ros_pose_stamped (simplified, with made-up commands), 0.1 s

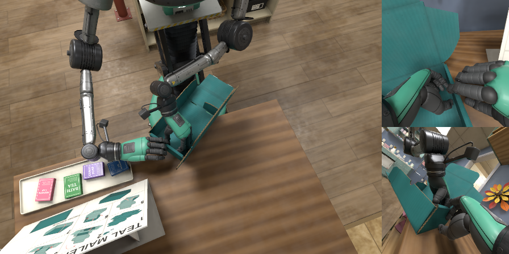R 462 -227 846, 14 66 -74, 15 72 67, 27, tips 15 29 124, 23 80 126, 4 62 125, -12 65 122, -27 67 109. L 464 -180 826, 26 -33 -91, -78 -62 0, 29, tips 15 -25 125, 21 -69 125, 4 -69 126, -12 -71 122, -27 -72 109. Base. Camera 700 -198 1598, -35 12 -93, 32 95 1
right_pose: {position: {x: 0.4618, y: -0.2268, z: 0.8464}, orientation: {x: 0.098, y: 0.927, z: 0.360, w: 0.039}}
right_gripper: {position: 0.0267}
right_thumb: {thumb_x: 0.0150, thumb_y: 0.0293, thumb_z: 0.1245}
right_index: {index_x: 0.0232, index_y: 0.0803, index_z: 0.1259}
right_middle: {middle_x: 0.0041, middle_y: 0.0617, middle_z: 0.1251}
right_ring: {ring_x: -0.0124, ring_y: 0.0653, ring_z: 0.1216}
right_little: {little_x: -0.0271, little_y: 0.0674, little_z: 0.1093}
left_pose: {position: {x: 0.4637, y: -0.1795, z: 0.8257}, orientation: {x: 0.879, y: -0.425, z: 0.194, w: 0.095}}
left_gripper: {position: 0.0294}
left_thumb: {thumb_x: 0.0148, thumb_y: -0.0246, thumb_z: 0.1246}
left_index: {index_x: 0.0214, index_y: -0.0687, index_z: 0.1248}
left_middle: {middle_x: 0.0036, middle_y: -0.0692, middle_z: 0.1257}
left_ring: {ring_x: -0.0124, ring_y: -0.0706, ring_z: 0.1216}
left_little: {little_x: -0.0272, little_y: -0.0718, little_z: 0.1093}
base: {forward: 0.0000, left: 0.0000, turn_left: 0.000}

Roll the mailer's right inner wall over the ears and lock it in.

right_pose: {position: {x: 0.4594, y: -0.2233, z: 0.8420}, orientation: {x: 0.092, y: 0.929, z: 0.358, w: 0.033}}
right_gripper: {position: 0.0118}
right_thumb: {thumb_x: 0.0145, thumb_y: 0.0288, thumb_z: 0.1246}
right_index: {index_x: 0.0202, index_y: 0.0380, index_z: 0.1148}
right_middle: {middle_x: 0.0160, middle_y: 0.0927, middle_z: 0.1281}
right_ring: {ring_x: -0.0124, ring_y: 0.0651, ring_z: 0.1215}
right_little: {little_x: -0.0271, little_y: 0.0672, little_z: 0.1093}
left_pose: {position: {x: 0.4655, y: -0.1865, z: 0.8239}, orientation: {x: 0.876, y: -0.430, z: 0.195, w: 0.102}}
left_gripper: {position: 0.0295}
left_thumb: {thumb_x: 0.0150, thumb_y: -0.0247, thumb_z: 0.1246}
left_index: {index_x: 0.0227, index_y: -0.0685, index_z: 0.1249}
left_middle: {middle_x: 0.0035, middle_y: -0.0692, middle_z: 0.1257}
left_ring: {ring_x: -0.0126, ring_y: -0.0719, ring_z: 0.1225}
